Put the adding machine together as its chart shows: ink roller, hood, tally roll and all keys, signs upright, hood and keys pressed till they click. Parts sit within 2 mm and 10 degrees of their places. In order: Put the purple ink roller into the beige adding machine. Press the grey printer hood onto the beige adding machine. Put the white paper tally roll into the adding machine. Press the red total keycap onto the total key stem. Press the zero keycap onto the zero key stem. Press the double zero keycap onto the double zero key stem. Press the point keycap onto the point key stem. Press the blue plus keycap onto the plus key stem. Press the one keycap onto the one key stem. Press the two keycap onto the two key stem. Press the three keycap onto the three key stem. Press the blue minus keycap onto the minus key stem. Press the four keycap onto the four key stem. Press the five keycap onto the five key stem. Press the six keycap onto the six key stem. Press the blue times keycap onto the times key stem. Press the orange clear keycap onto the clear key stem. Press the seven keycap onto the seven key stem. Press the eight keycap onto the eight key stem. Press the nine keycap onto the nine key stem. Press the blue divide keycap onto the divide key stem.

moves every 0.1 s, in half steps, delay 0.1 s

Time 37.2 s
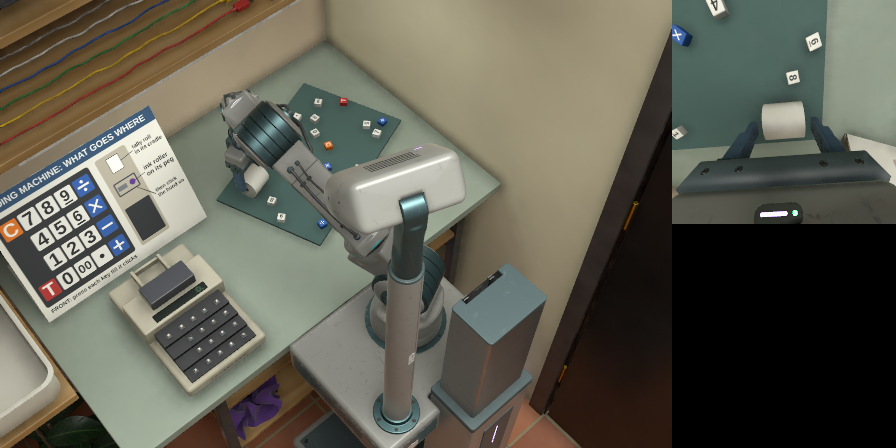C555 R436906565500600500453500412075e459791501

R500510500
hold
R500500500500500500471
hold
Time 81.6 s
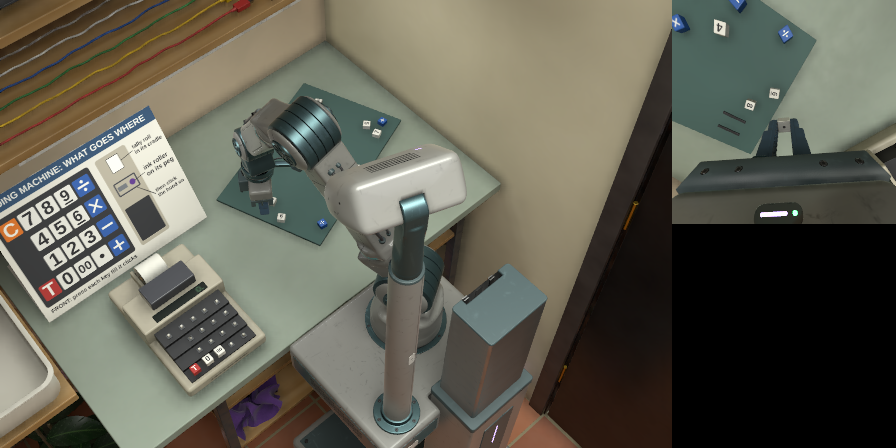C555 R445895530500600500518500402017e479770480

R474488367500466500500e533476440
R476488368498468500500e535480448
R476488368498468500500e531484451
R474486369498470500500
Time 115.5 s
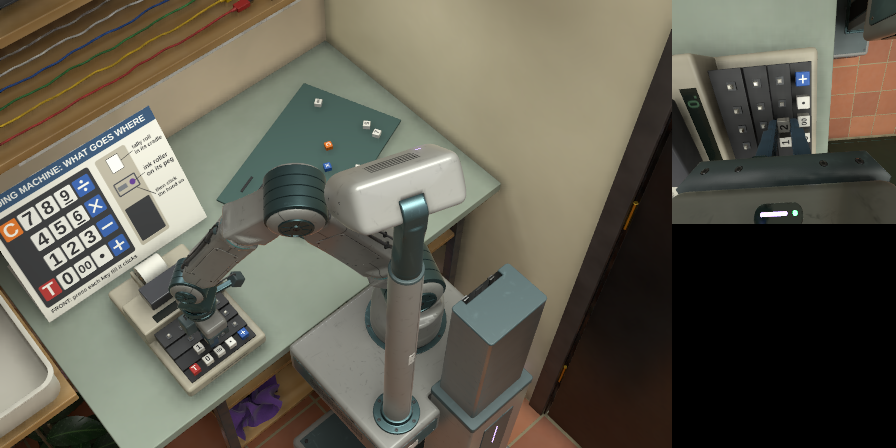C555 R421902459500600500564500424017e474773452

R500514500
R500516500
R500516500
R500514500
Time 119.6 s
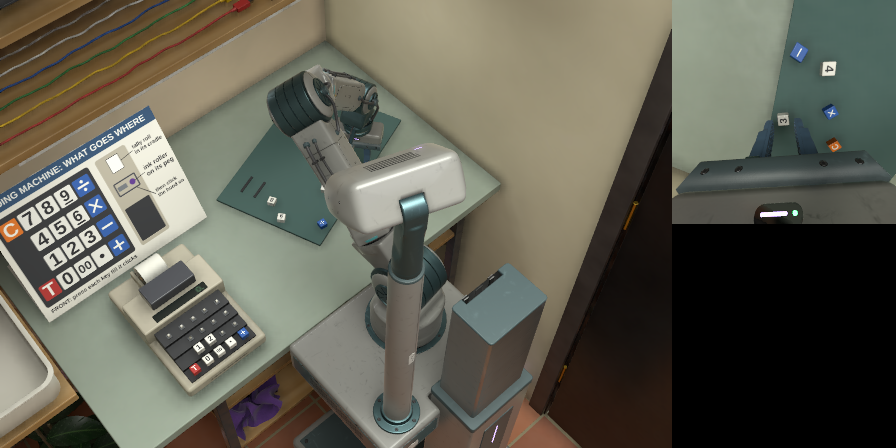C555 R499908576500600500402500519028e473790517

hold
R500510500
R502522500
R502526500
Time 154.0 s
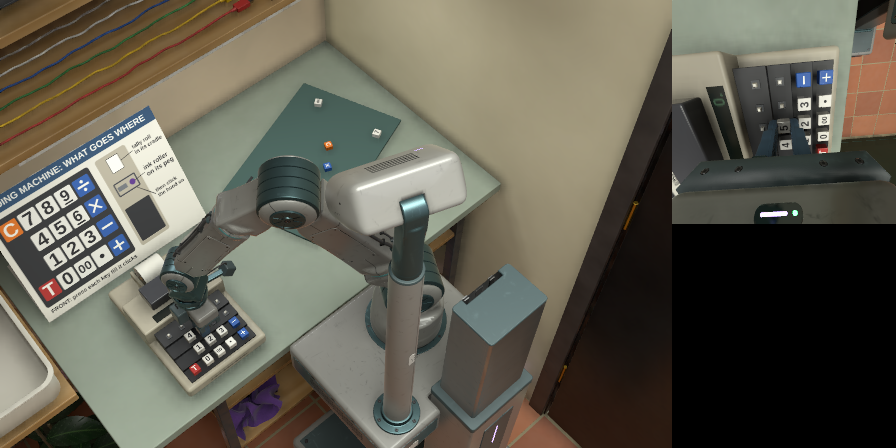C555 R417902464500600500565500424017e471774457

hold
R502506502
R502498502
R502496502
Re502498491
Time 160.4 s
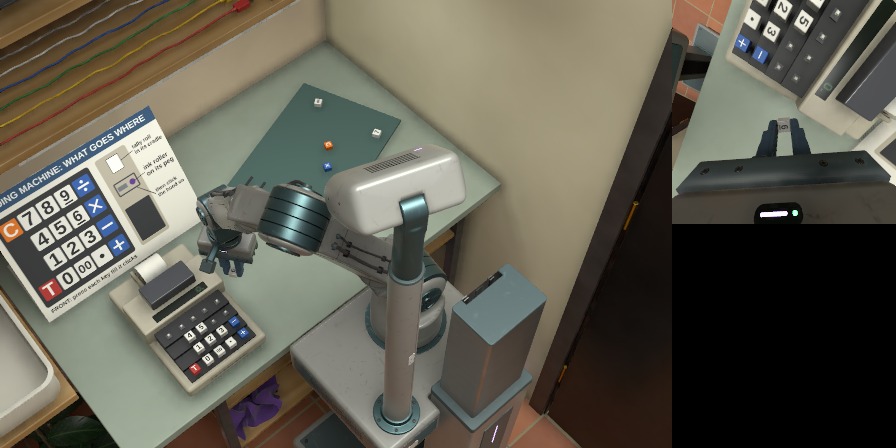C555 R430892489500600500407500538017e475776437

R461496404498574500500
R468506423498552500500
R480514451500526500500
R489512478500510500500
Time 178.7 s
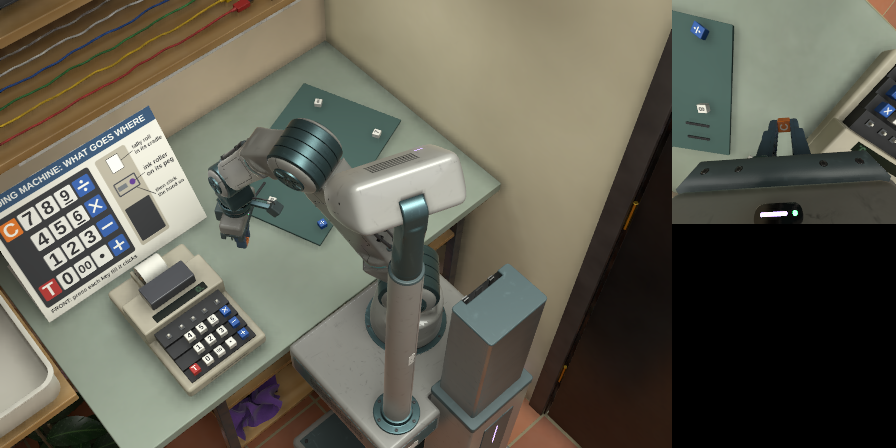C555 R434894511500600501486501401017e478770471

R434482393500434500500
R432484393500438500500
R428488394500442500500
R425492397498448500500e473516465
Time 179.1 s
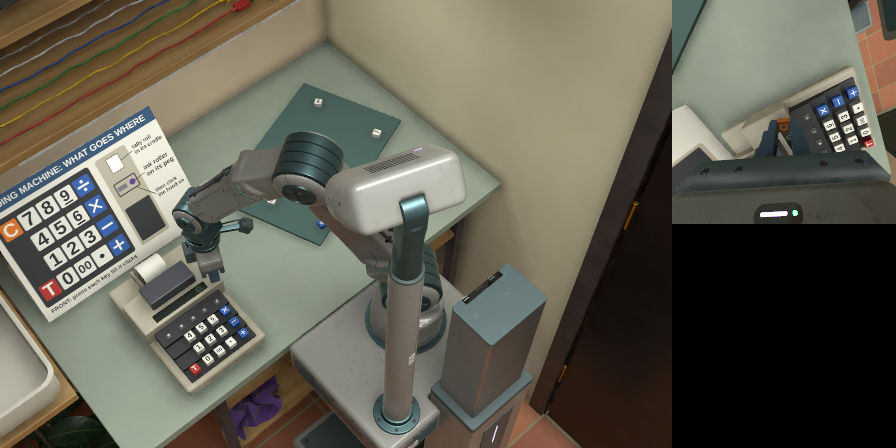C555 R418890485500600500540500408017e477770463

R424496403498458500500
R429502410500470500500
R446510433500484502500
R467516456498494502500
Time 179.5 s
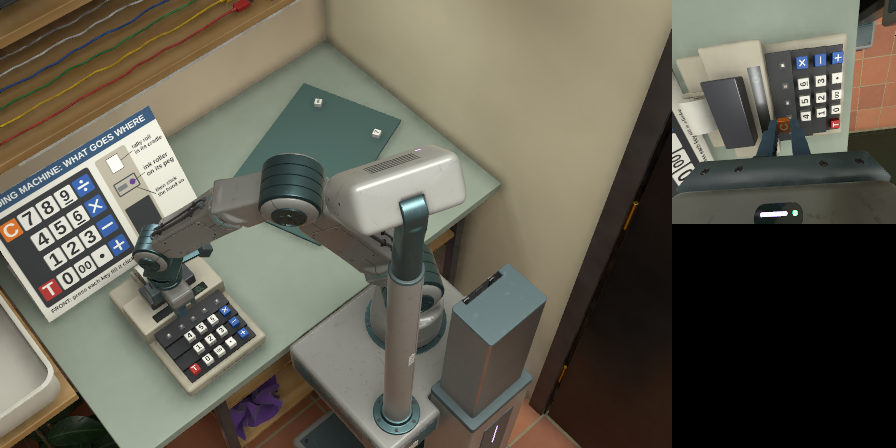C555 R403890464501600501564500423017e469775456

R484512479
R495504495
hold
hold
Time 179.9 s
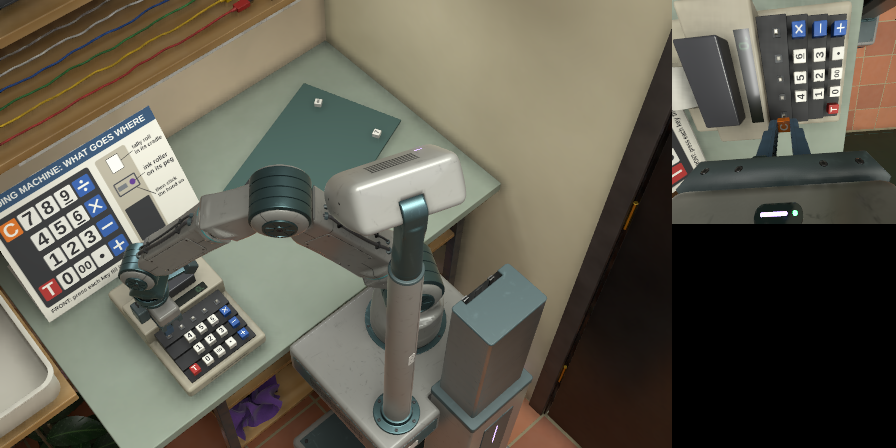C555 R400892460500600500565500424017e468776455

hold
hold
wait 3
R500510500
R500522500
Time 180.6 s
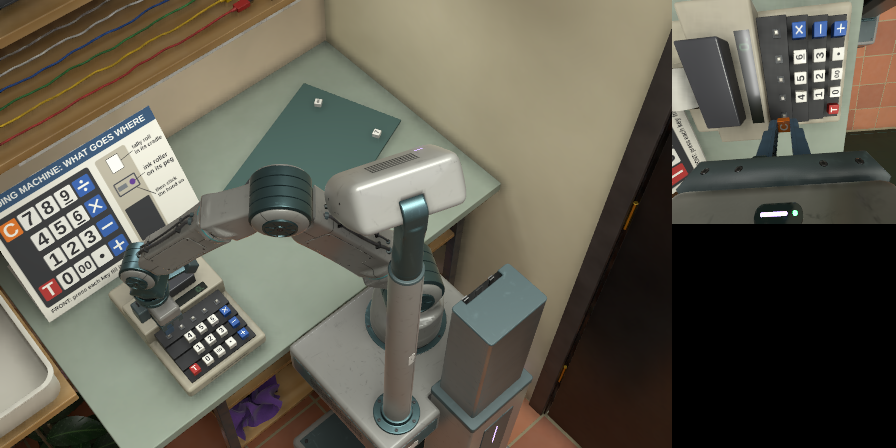C555 R400892460500600500565500424017e467777455

R500528500
R500524500
R500518498
R502516498
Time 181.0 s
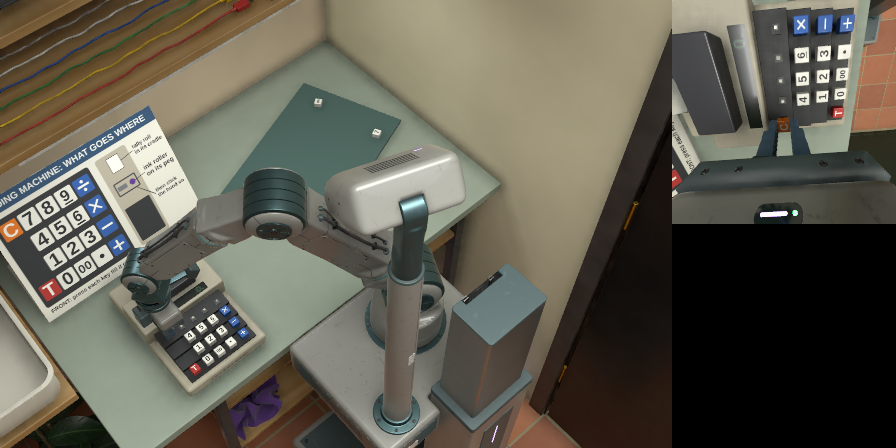C555 R400897460500600500565500424017e464779455

R502516500
R500516500
R500514500
R500518500
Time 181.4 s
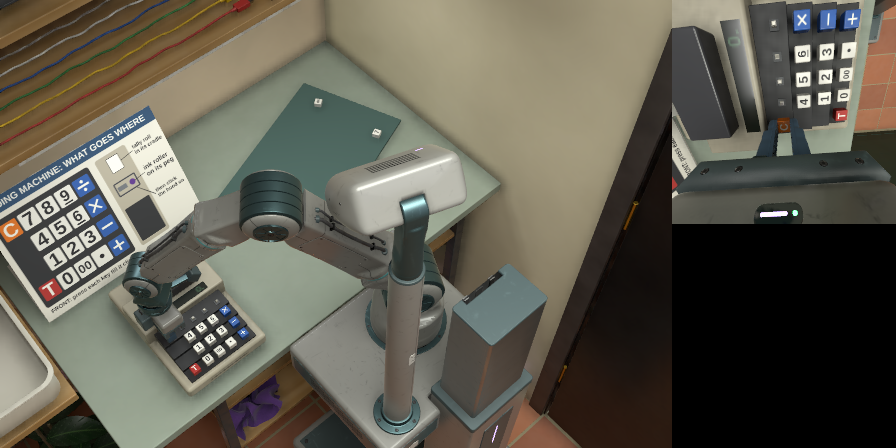C555 R400899460499600500565500424017e463780455

hold
hold
R500508500
R500500500
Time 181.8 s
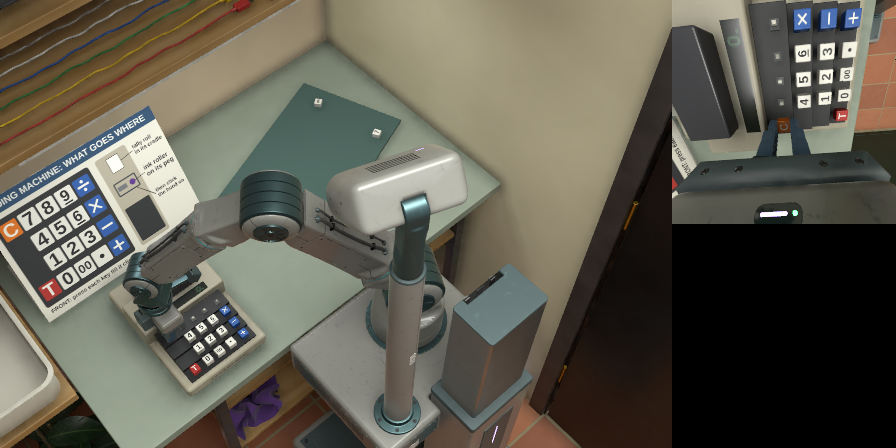C555 R400899460500600500565500424017e463780455

R500498500
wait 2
R500498500500500500510
R500498500500500500506
hold
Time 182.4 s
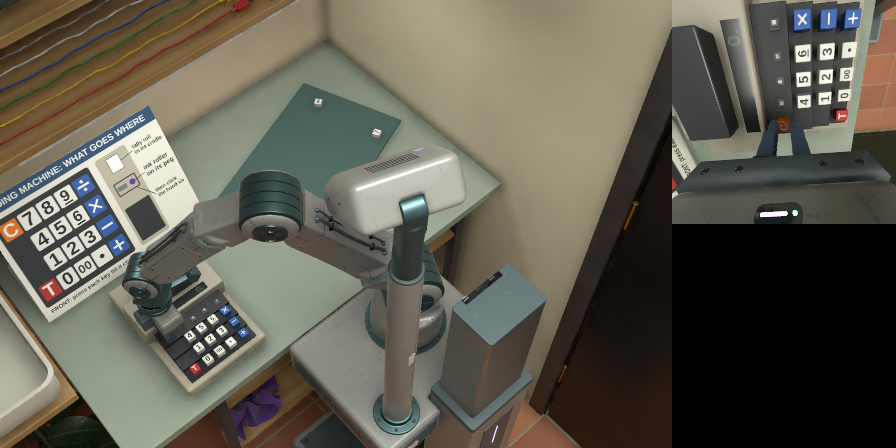C555 R400899460500600500565500424027e463779455

hold
R508488509
R518468521
R538462546500506500500e540470515
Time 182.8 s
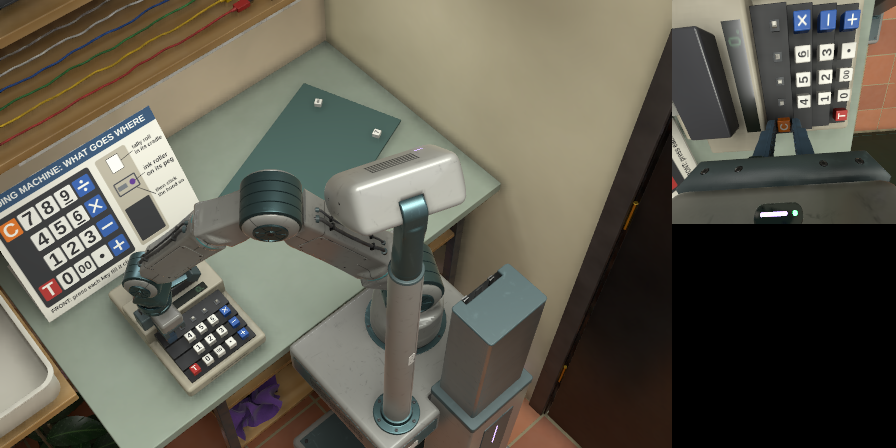C555 R401897461500600500565500424023e466777456

R561472573500516500500e545468524
R578490595500530498505e543470532
R584500606500542498500e538476535
R586506605500550500500
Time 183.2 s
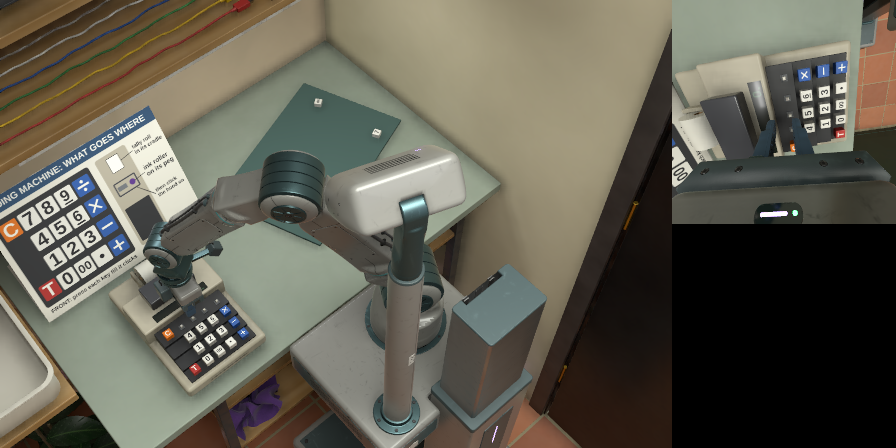C555 R414893478500600500552500414028e475771462

R586508603500556500500
R586510603500560500500
R584512604500564498500
R584514604502570498500
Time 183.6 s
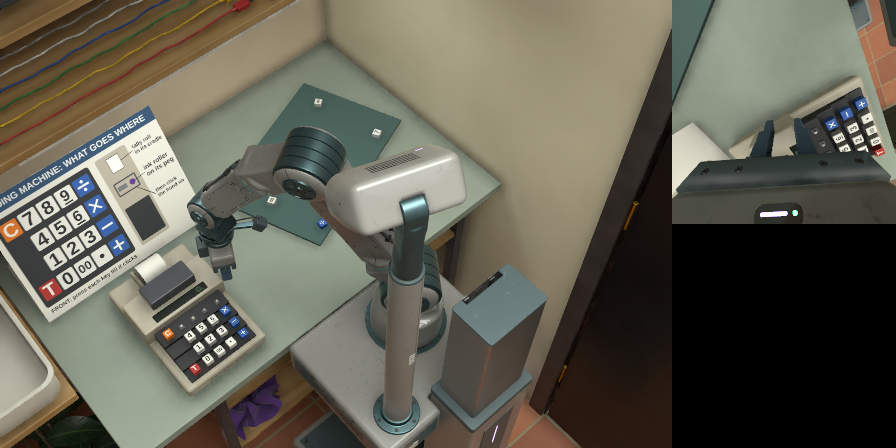C555 R432895500499600499512499401028e480769470

R584514606502572498500e498504533
R584514606500574500500e491508536
R582514606500576500500
R582516606502578500500
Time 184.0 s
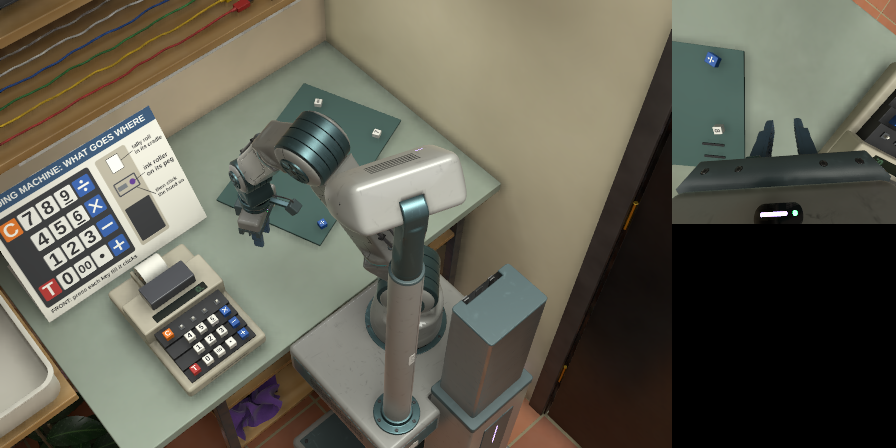C555 R450898523500600499458499409028e479770479

R582516606502576500500
R582516604500576500500
R582516604500576500500
R582516606500574500500e477538570
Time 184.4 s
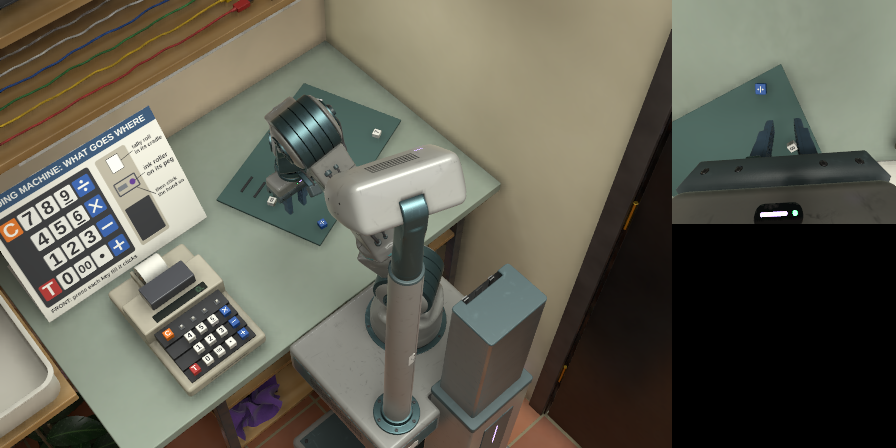C555 R468901546500600500415499447028e476775493

R582514606500570500500
R582512606500566498500
R583510608502564498500
R581508608502558500500
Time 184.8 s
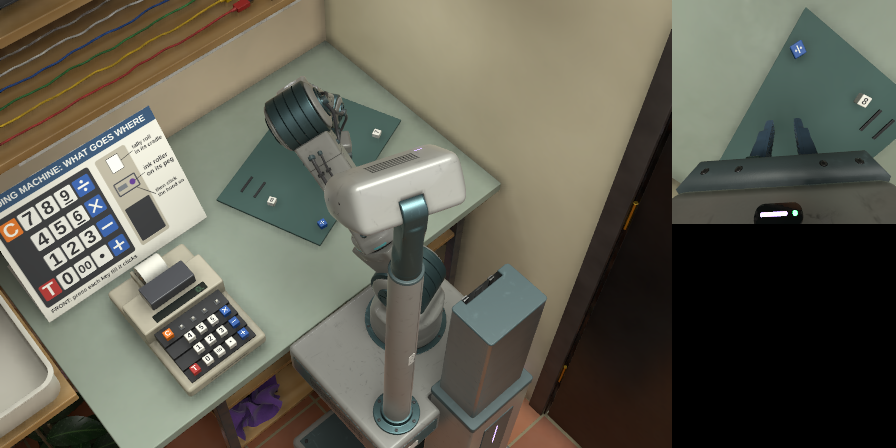C555 R483904566500600499401500490028e473782505

R578504607502554500500
R578504607500546500500e514558581
R575504603500538500500e522560579
R565508589502526500500e526554568
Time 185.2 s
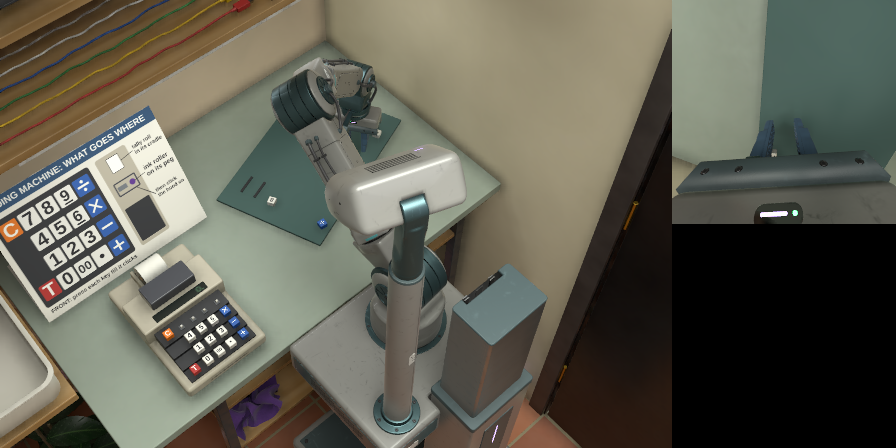C555 R502905592500600499406501533028e476798527

R545514562
R523514534
R509508515
hold
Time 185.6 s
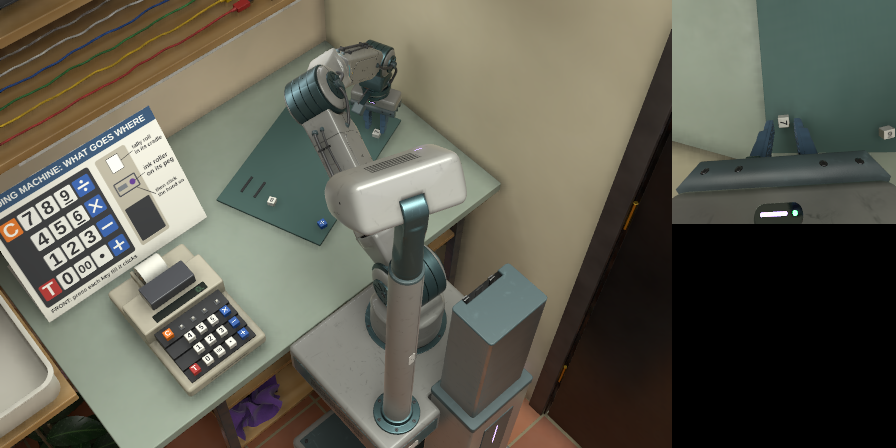C555 R510908604500600500409501541028e480804535

hold
hold
hold
R500512500
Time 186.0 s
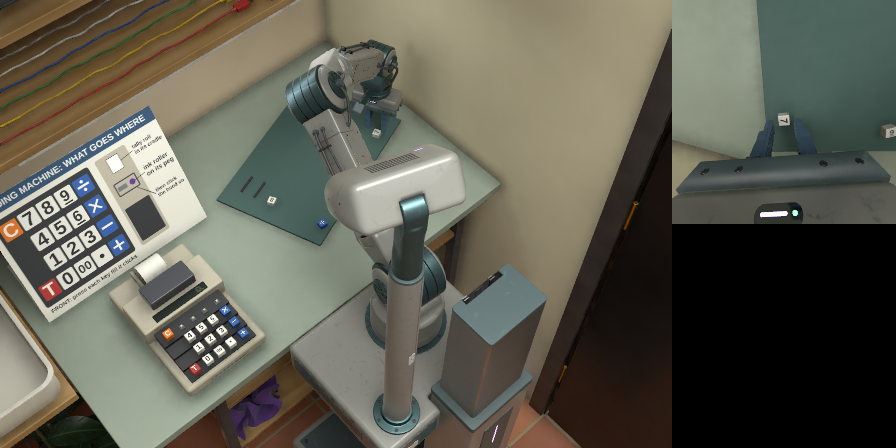C555 R510908604500600500409500540028e480804535

R500522500
R500524500
R500520500
R500512500
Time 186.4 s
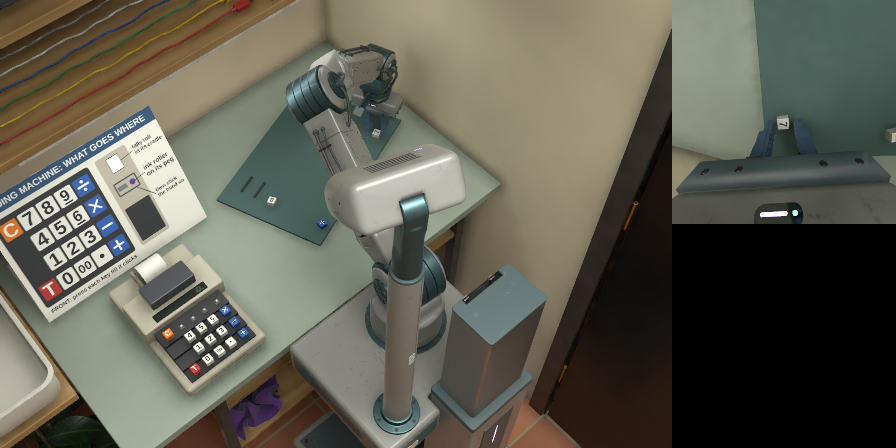C555 R510912604500600500408500540028e480806536

R500506500
hold
R500500500500500502481
hold
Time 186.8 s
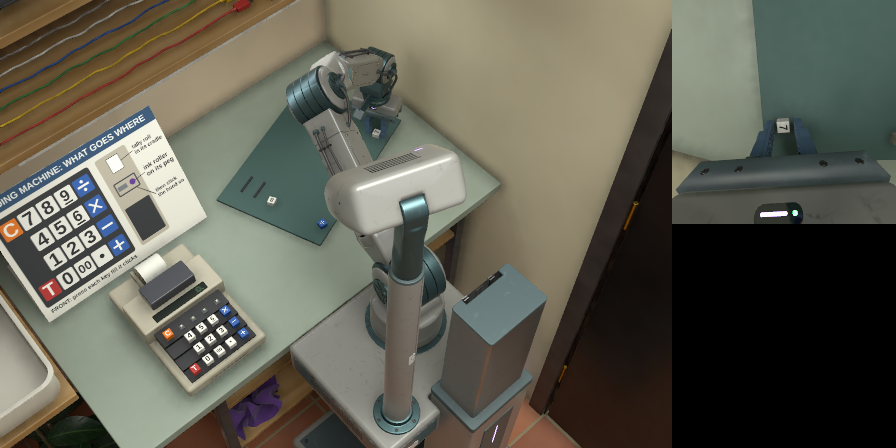C555 R510913604500600500408500540028e480806537

hold
hold
hold
hold
R491478487
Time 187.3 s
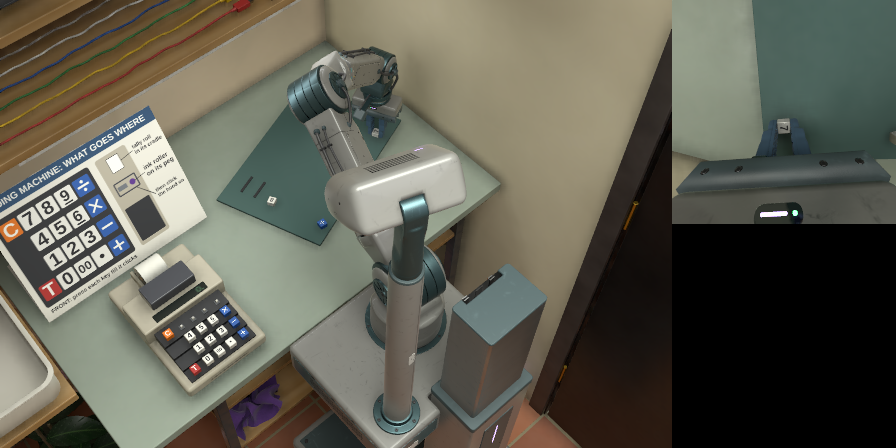C555 R510913604500600500408500540017e480806537

R480460471
R456458441500502498500e466456443
R437472417498504498500e455452425
R423486401498506500500e453452418
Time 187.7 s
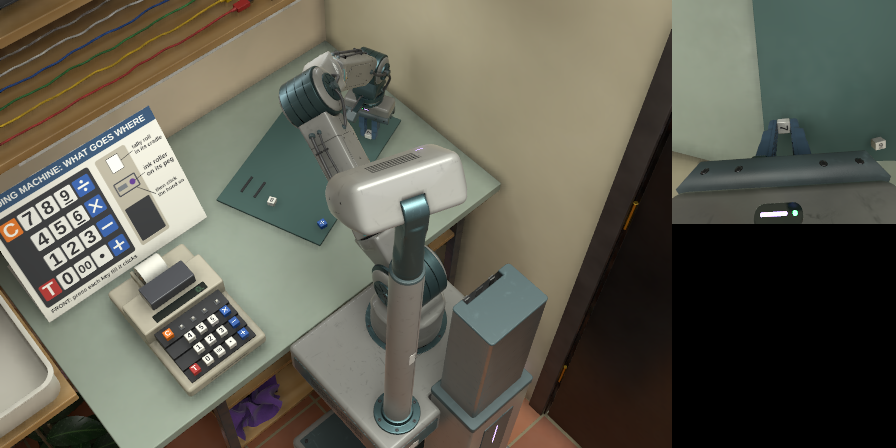C555 R501906592500600500409500542017e475797525

R423492397500508500500
R422494395500510500500
R420492395498512500500
R421490397498512500500e471470406
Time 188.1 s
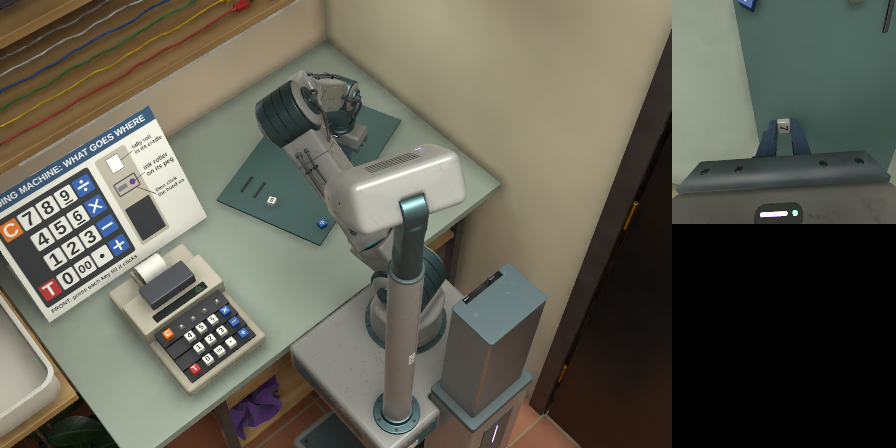C555 R485904570500600501412500548017e467787506

R423488397498512500500e474474401
R423486397500514500500e482474400
R423484399500514500500
R421482399498514500500
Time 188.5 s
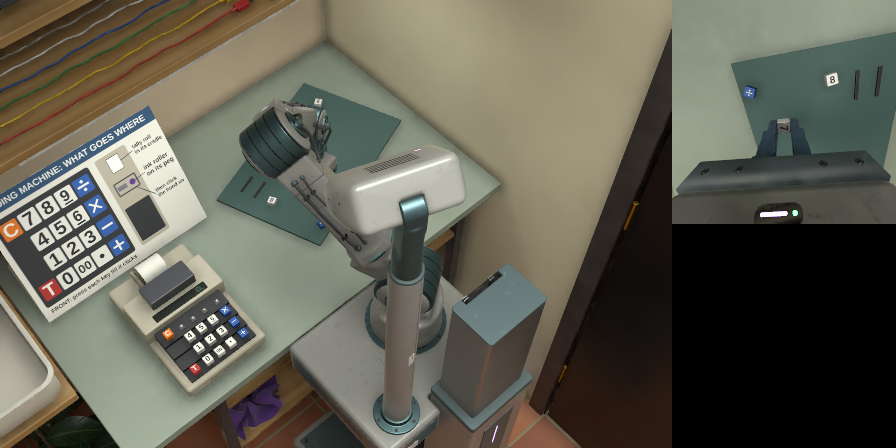C555 R470901551500600501417499556017e464783490

R421482397498514500500
R423480397498514500500e502488398
R423480399500514500500
R423482399500514500500
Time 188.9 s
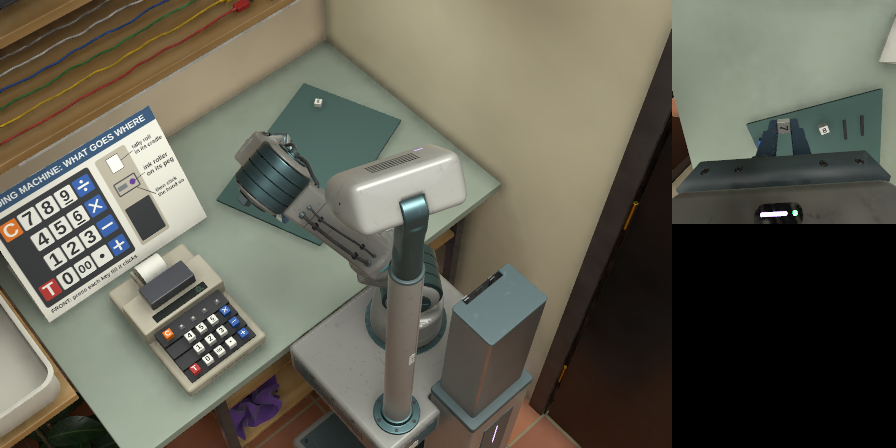C555 R452897526500600501424500565017e464778462

R423482397498514500500
R421482397498514500500
R421484397498512500500e510512415
R423486397500510500500
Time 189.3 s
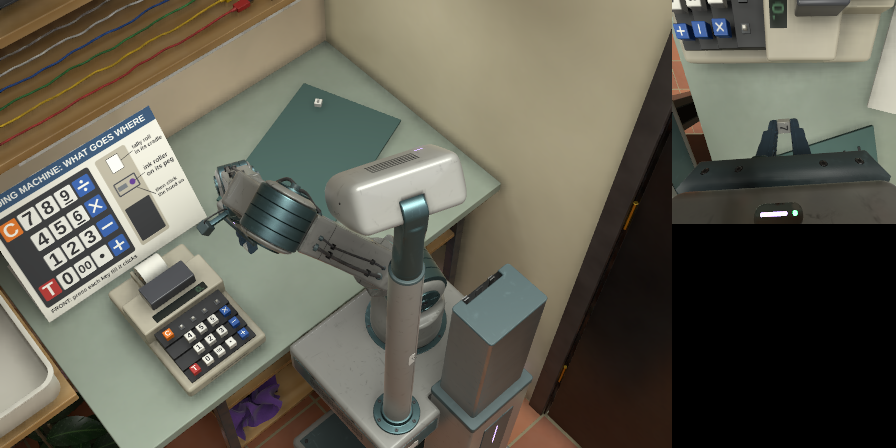C555 R435893504500600500431500572017e467779444

R423486399500510500500
R423488397
R421490399498504500500
R423494401e501530443
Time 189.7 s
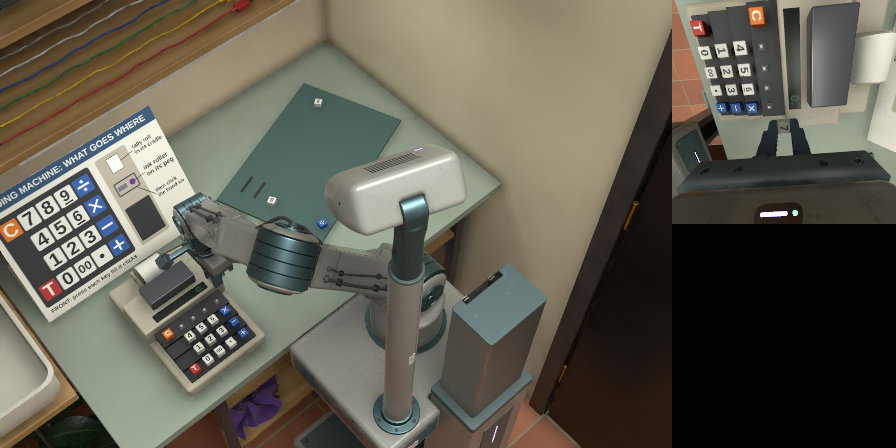C555 R418890482500600500435500576017e469783429

R429498408
R447506429
R467512456
R484510479
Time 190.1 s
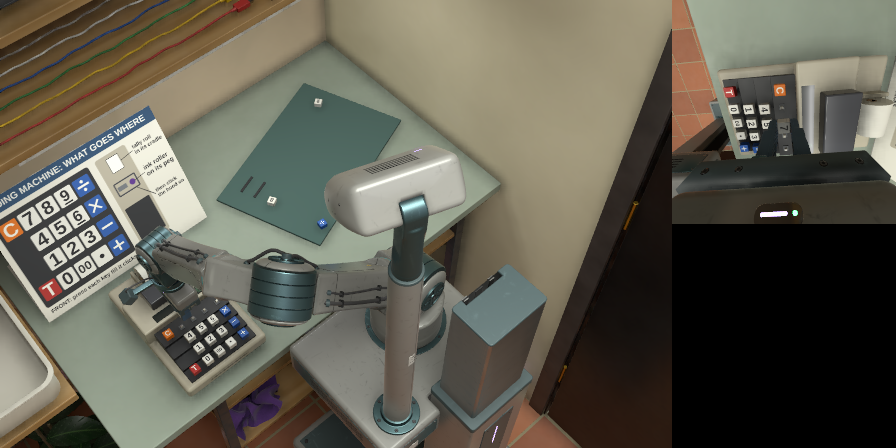C555 R407891466500600500435500576017e468789421

hold
hold
hold
hold
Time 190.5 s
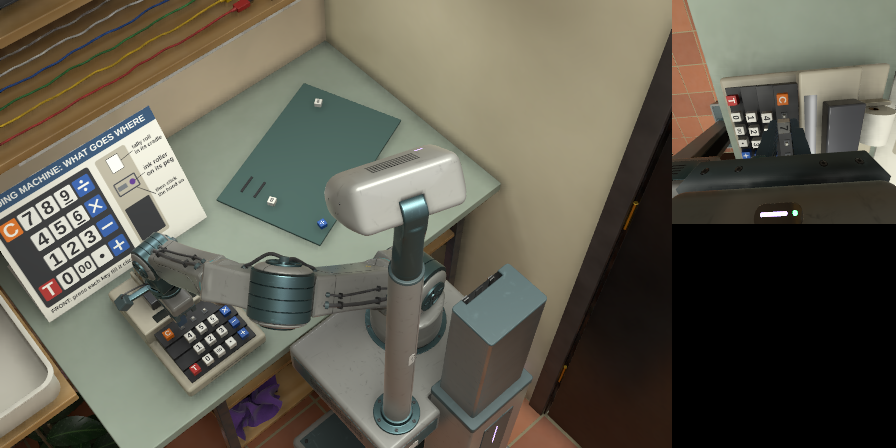C555 R406892465500600500435500576017e468790420

hold
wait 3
R500512500
R500524500
R500528500
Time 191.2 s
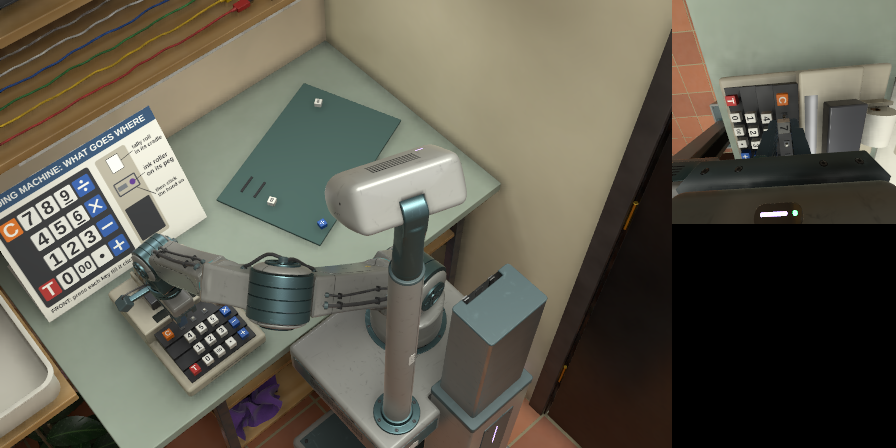C555 R406894465500600500435500576017e467791420

R500524502
R500520502
R500516500
R500514500
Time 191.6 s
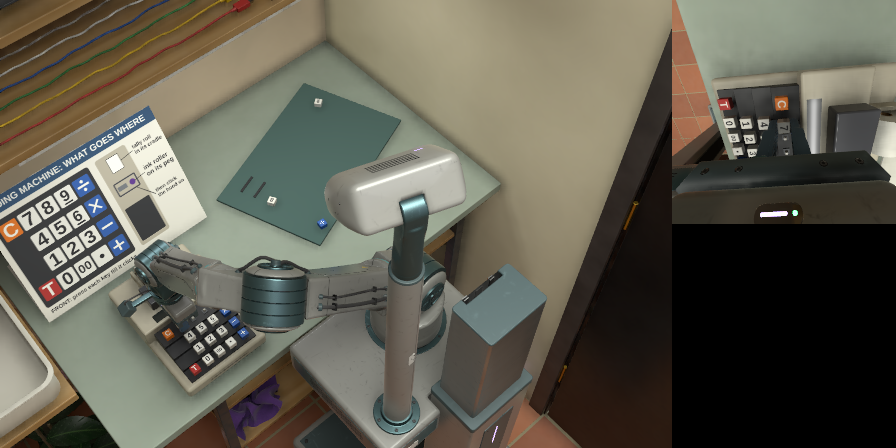C555 R406899466500600500435500576017e464793420

R500514500
R500514500
R500516500
R500516500
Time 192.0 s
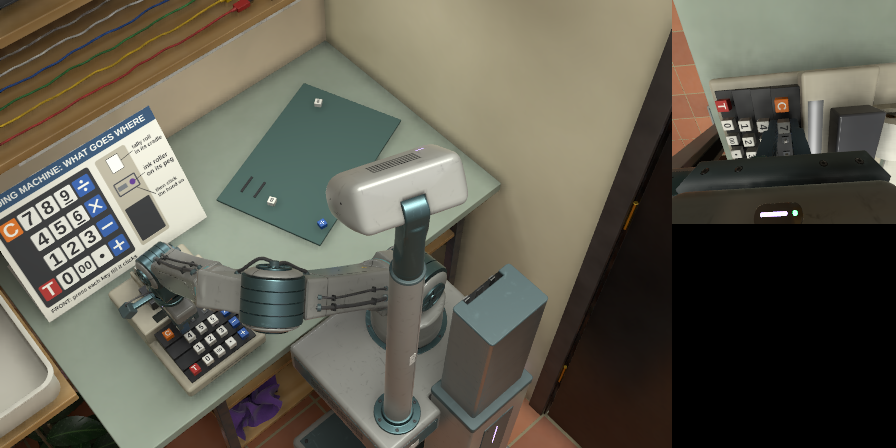C555 R406900465500600500435500576017e464793421

R500514500
R500506500
R500498500e503502493
hold
R500496500
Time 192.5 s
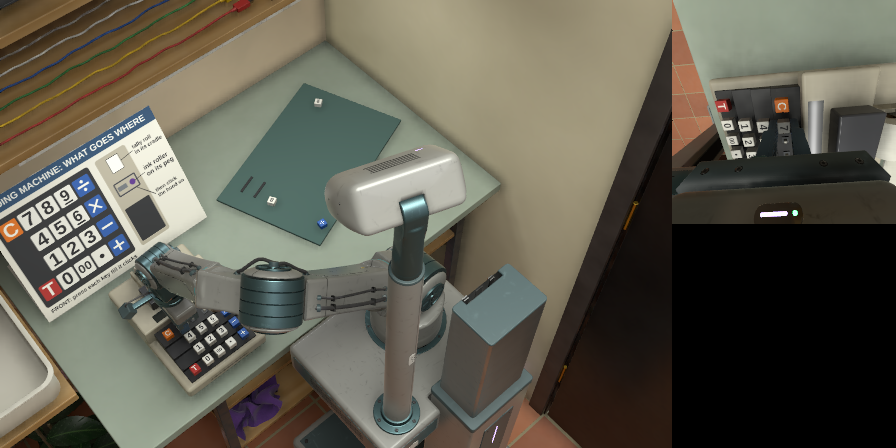C555 R406900465500600500435500576017e464794420

hold
hold
R500500500
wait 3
R500500500500500500510
R500500500500500500505
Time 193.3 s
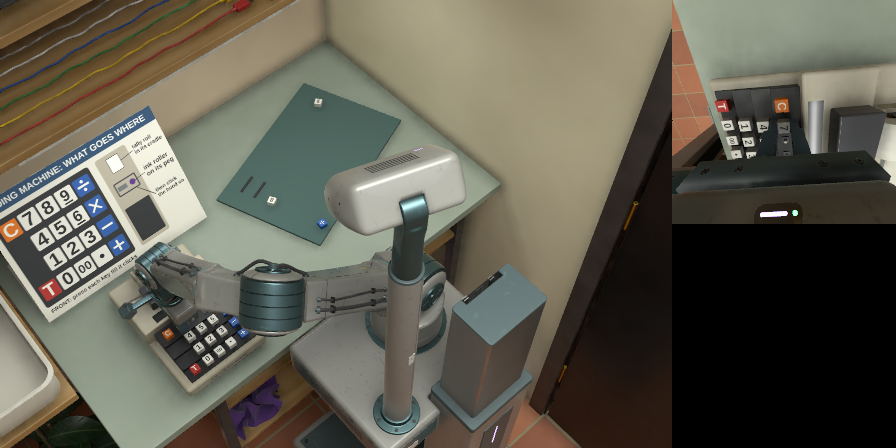C555 R406900465500600500435500576020e464794420

hold
hold
R505492503
R511472514
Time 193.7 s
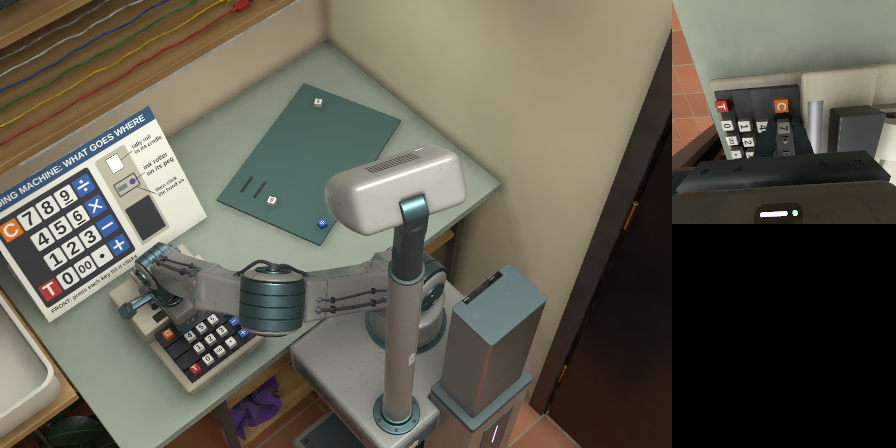C555 R406900466500600500435500576022e464793420

R525458534500504500500
R547466564500508500500
R562480588500516500506e507470537
R571494600500528500500e496482540
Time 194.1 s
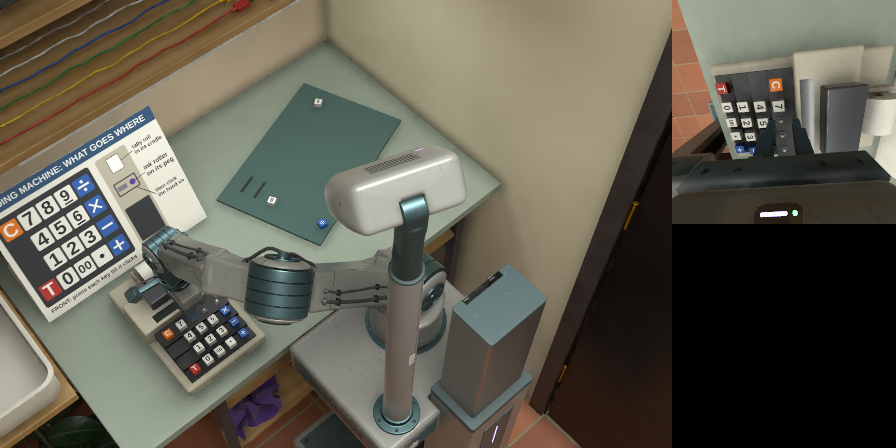C555 R413893475500600500438500579026e468786426

R569506603500538500500e482492542
R566514605500544500500e469502549
R559518611500550500500e458512553
R551524612500554500500
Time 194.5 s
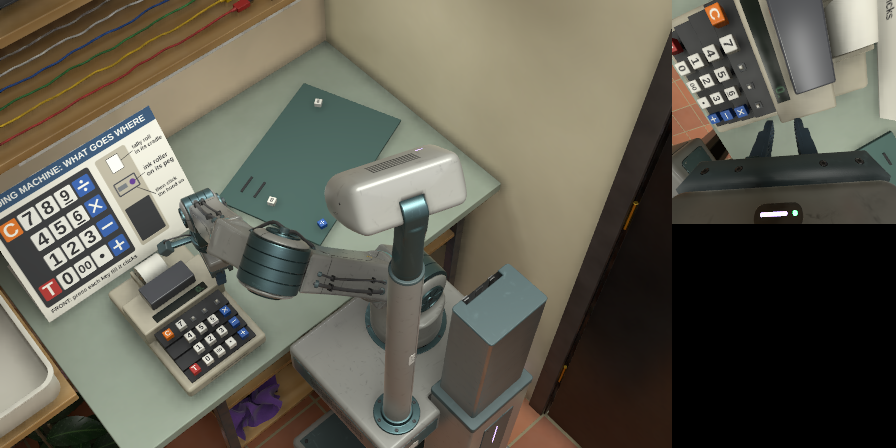C555 R426894495500600500459500591028e464785433

R543526614500554498500
R541524614502552498500
R541522616502550500500
R541520616500548500500e452540589
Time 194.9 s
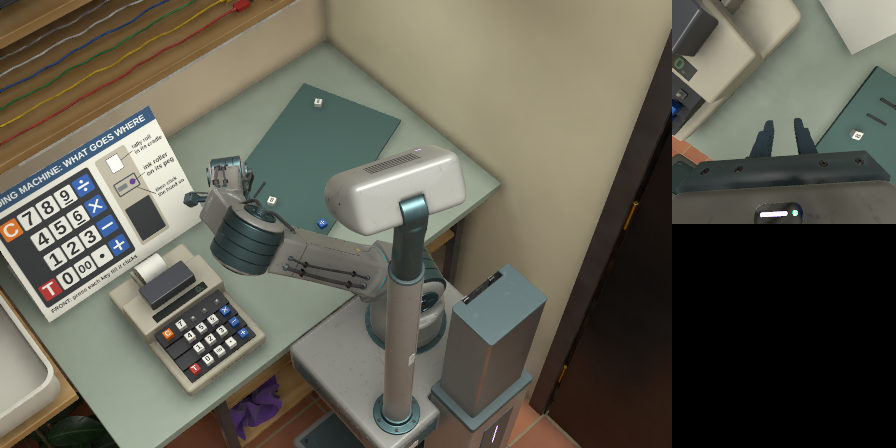C555 R437899522500600500502500600028e450793453

R541520616500542500500e457544592
R538522611502534500500e467542592
R533522595502524500500e478536586
R523524567500512502500e487528566
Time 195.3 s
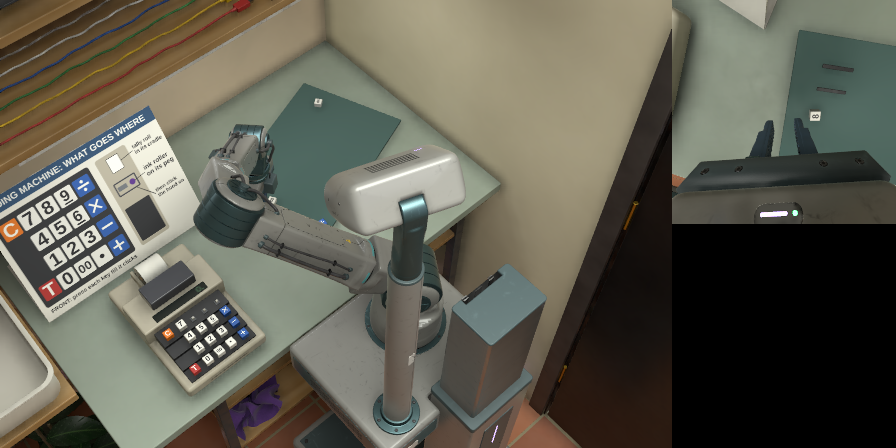C555 R445904546500600500531500595028e442802473

R514522538
R507512515502500500500
hold
R500498500
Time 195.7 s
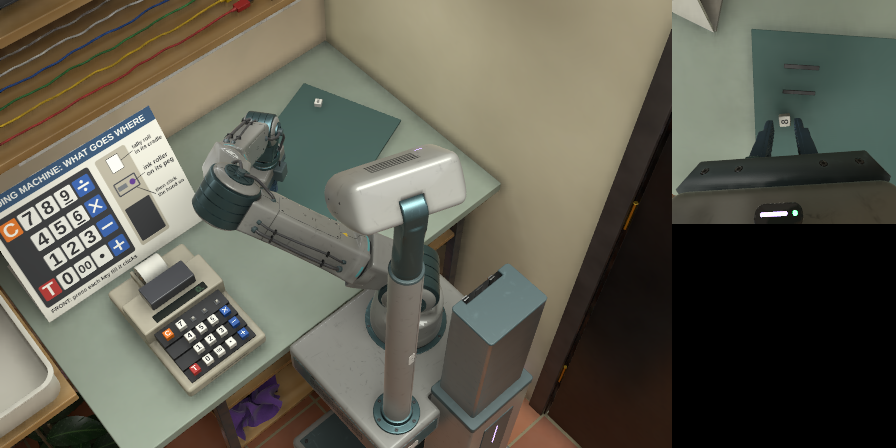C555 R448908554500600499534501594028e441805478

hold
hold
hold
R502512500
R502522500
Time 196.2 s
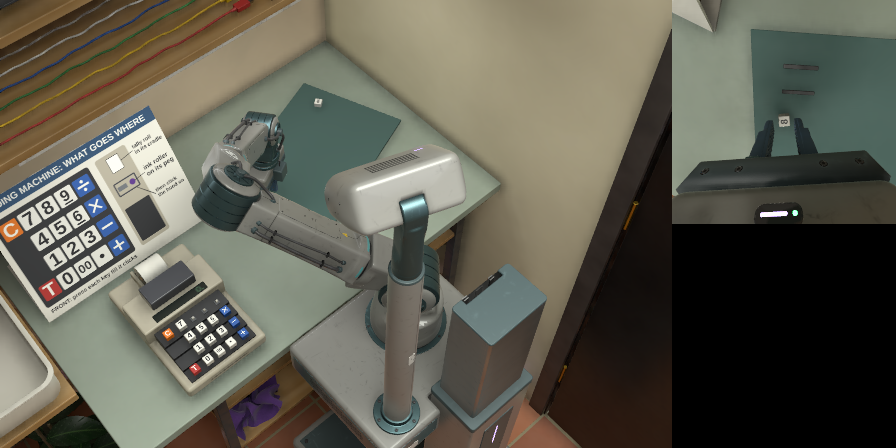C555 R447908554500600500534500594028e441805478

R502524500
R502520500
R502514500
hold
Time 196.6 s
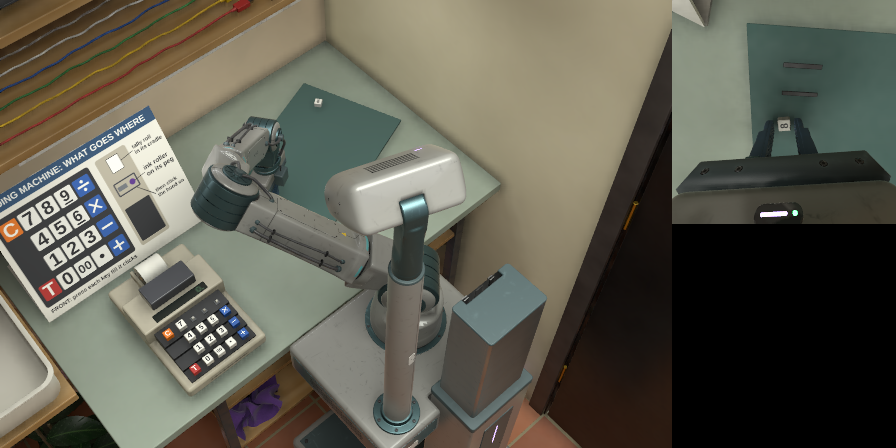C555 R448913553500600500534500594028e440807480

hold
R500500500500500500480
hold
hold
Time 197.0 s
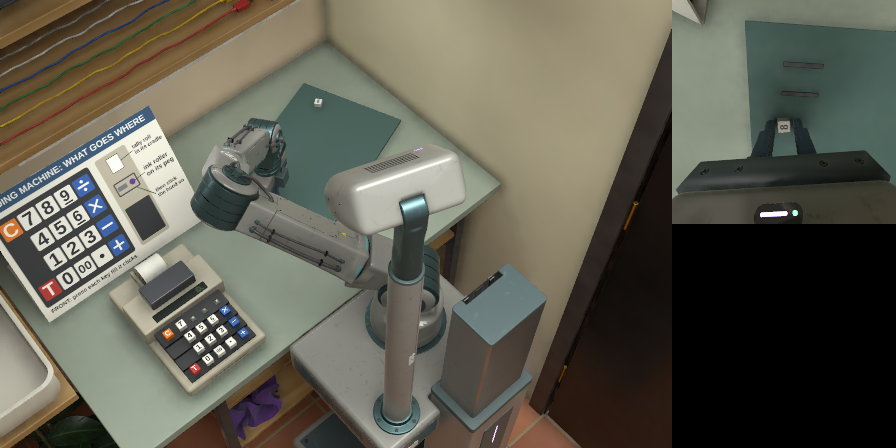C555 R448913554500600500534500594016e440807480

hold
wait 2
R493476487500492500500
R486456470500480500500
R477456447500452500500
